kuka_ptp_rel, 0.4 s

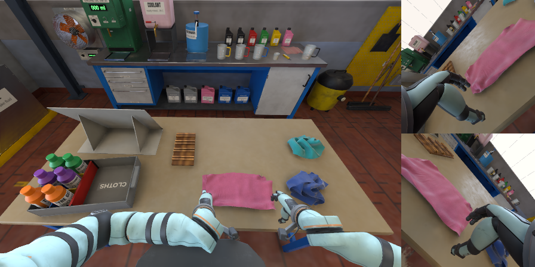R joints -8 69 -39 140 22 -74 92, 267 -278 916, 3 -1 -100, 100 0 3, 59, tips 12 3 104, 18 75 105, 3 75 105. L joints 30 14 -77 118 41 -133 133, 269 -23 917, 2 0 -100, -100 1 -2, 59, tips 12 -4 105, 18 -75 105, 3 -75 105. Torso joints 372. Base. Head 0 45. Camera 84 -2 1505, 69 0 -72, 0 -100 0

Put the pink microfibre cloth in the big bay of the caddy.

R: PTP_REL {A1 1.40, A2 0.75, A3 0.53, A4 0.51, A5 3.95, A6 -1.30, A7 -0.28}
R: GRIP(59.7)
L: PTP_REL {A1 0.35, A2 -0.17, A3 1.47, A4 0.55, A5 3.16, A6 -1.48, A7 0.15}
L: GRIP(59.4)
